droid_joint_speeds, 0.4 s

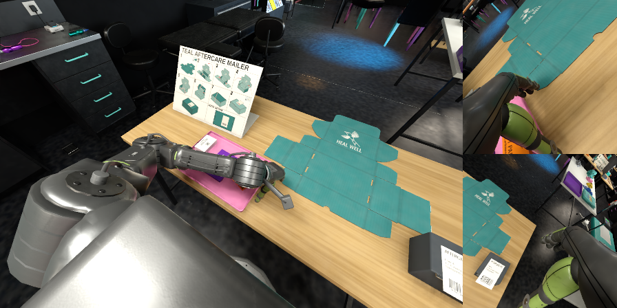R joints 155 76 -102 100 99 -103 25, 360 -408 1285, 0 0 -100, 100 0 0, 96, tips 15 -12 123, 21 106 124, 4 106 125, -13 107 122, -28 104 102. L joints 41 40 -68 131 21 -86 63, 383 90 851, 0 0 -100, -97 24 0, 96, tips 15 12 123, 21 -106 124, 4 -106 125, -13 -107 122, -28 -104 102. Torso joints 421. Base. Head 34 52. Camera 84 41 1383, 51 35 -78, 56 -83 0

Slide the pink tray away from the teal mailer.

[0.00, 0.00, 0.00, 0.00, 0.00, 0.00, 0.00, 0.00, 0.000, 0.000, 0.000, 0.000, 0.000, 0.000, 0.000, 0.000, 0.000, 0.000, 0.000, 0.000, 0.000, 0.000, 0.000, -0.14, 0.12, -0.05, -0.09, -0.13, 0.25, -0.01, 0.00, 0.000, 0.000, 0.000, 0.000, 0.000, 0.000, 0.000, 0.000, 0.000, 0.000, 0.000, 0.000, 0.000, 0.000, 0.000, 0.000, 0.000, 0.000, 0.000, 0.00, 0.00]
